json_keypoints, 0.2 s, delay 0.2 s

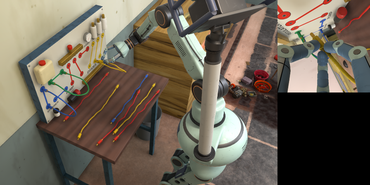R 580 -82 1020, 50 79 -35, -76 21 -62, 8, tips 0 -16 146, 9 4 145, -10 3 145. Base. Camera -132 911 1948, 32 -64 -70, -89 -45 1
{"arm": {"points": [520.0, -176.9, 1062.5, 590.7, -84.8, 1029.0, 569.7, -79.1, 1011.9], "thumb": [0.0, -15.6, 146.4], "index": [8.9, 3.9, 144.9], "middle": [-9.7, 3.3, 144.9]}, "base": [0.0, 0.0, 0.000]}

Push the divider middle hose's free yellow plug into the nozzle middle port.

{"arm": {"points": [513.4, -249.7, 1082.8, 601.1, -172.4, 1054.1, 586.3, -160.9, 1047.0], "index": [5.1, 2.9, 143.2], "middle": [-4.9, 3.1, 142.9]}, "base": [0.1, 0.0, 0.000]}
